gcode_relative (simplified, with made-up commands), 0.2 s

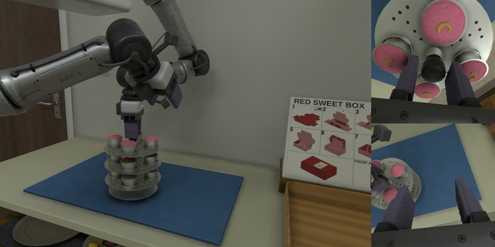R 278 73 345, -10 74 -66, 99 14 0, 58. L 96 137 211, -1 0 -100, 58 -81 0, 40. Base. Camera 676 -398 426, -56 80 -23, 81 58 4

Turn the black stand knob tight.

T2 G91 G1 X0.0 Y-0.1 Z0.0 A0.3 B-0.2 C22.9 S39.7
